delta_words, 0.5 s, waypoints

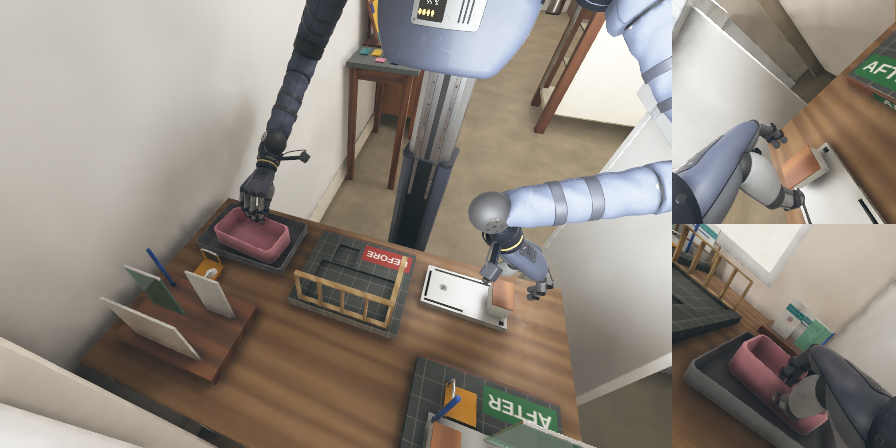R -211 616 597, -11 90 -41, -22 -43 -88, 9, tips 16 33 124, 21 60 126, 4 56 125, -12 53 122, -28 55 109. L 368 571 349, 5 99 13, -93 0 37, 74, tips 15 -2 125, 24 -91 125, 6 -91 125, -10 -40 66, -22 -39 59. Base. Camera 1487, 0 73 68, 100 1 0

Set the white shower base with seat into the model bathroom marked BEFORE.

R up 27 tipaway 0 open 29t500486500i500514500m500517500r500521500l501521500 L right 0 open 1t500500500i500500500m500500500r500501500l500500500 B500500500
